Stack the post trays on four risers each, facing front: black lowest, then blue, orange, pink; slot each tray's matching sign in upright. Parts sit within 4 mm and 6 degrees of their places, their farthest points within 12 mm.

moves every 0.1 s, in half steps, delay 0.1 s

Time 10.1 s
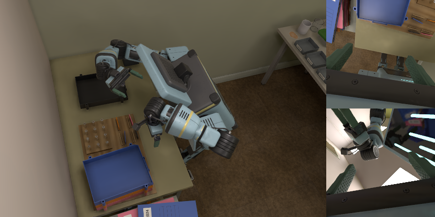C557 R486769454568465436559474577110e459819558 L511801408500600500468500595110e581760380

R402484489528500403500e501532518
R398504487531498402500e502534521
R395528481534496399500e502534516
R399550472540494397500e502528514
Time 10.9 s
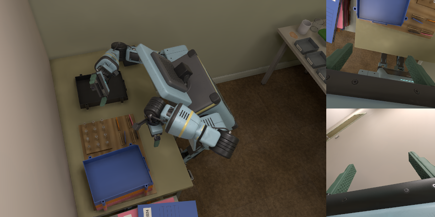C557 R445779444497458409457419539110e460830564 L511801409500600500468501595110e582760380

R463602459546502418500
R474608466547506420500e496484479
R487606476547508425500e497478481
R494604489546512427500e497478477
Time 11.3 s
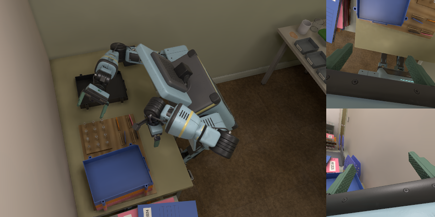C557 R437802435482498402414452516110e459827560 L511801409501600500468501595110e581760380

R503602499545516428500e498480479
R508596510546518433500e499480482
R517590521545520439500e499478478
R523582528545522444500e500478480
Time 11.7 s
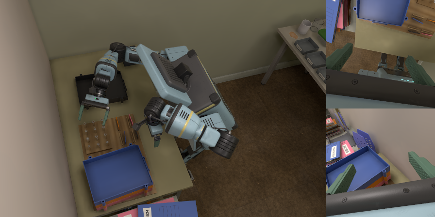C557 R437824434483540410402498518110e459823556 L511801409501600500468501595110e581760380

R526574534546524446500
R530566540544524452500
R530558546544524456500
R526546549541526462500
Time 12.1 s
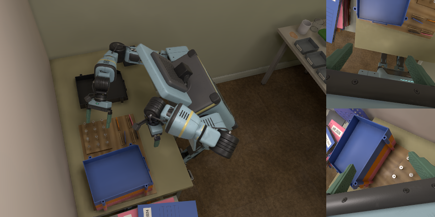C557 R443840441492572431412528539110e459819552 L511801408500600500468501595110e581760380

R523536550541526468500
R517530554541526472500
R510518555538528478500
R501512555533530484500
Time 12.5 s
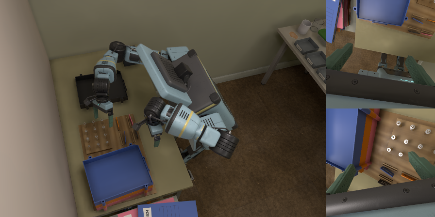C557 R448849452503590457430533564110e459815550 L511801409501600500468501595110e581760380

R495506555531530490500
R489502554529528493500
R484496550528528497500
R480494548525528498500
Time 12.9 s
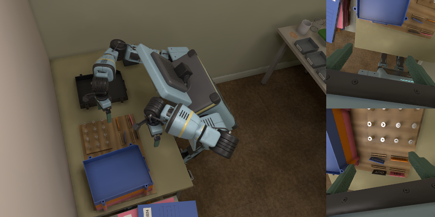C557 R447850464504598478449521584110e460811550 L511801409501600500468501595110e581760380

R480492544520526500500
R482492540516522503500e501494503
R485492533514518504500
R488494526510516502500
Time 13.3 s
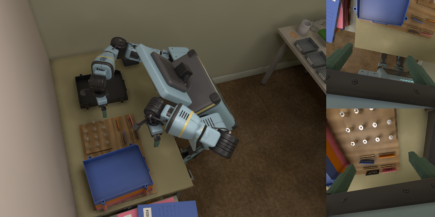C557 R443849474502600494467507594110e461808550 L511801409501600500468501595110e581760380

R492494518508512501500
R495496511506506501500
hold
hold
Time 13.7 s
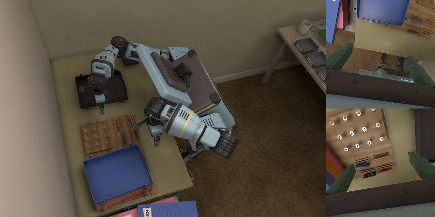C557 R442848478500600500475500597110e461807551 L511801409500600500468501595110e581760380

R486514496500500500460 L507500485500494500500e504512486
R472532489500500500460 L512500468500488500500e513518475
R451556482500500500460 L520502445500478500500
R435570475499500502460 L527500431500470500500
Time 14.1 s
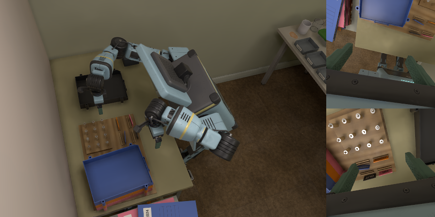C557 R439851478500600500476500597090e461809549 L513801405500600500464500593110e583762378

R426580473500500500460 L528500427502466501500
R425582473499500502471 L528498427500464500500
R428586474 L529500425500464500500
R436584478 L531500426500468500500
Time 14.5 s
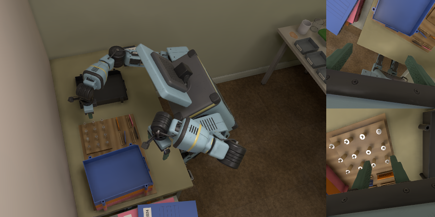C557 R424867472500600500476500597033e459818540 L519801390500600500442500581110e591767372

R455568484 L525500439500478500500
R474550490e503520473 L517500457500490500500
R488526497 L509500480498496499500
hold
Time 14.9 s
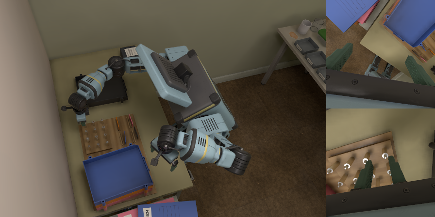C557 R414882469500600500476500597033e460826530 L524801377500600501429499570110e596772368

hold
R500500500
R500502500 L498500499
R499510506
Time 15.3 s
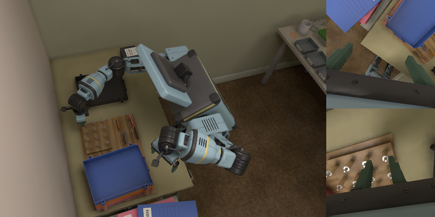C557 R413883469499600500476500597033e460826530 L524801377500600500429500570110e596772368

R500520515
R502536516498498499500
R501548513
R499550506
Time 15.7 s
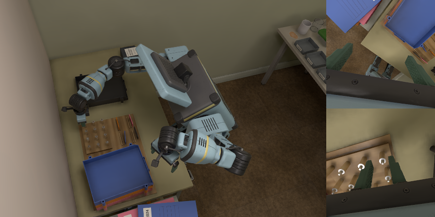C557 R413887471499600500475500597033e459828533 L524801376500600500429500570110e596772368

R499544502
R500536500
R500526500
R500514500
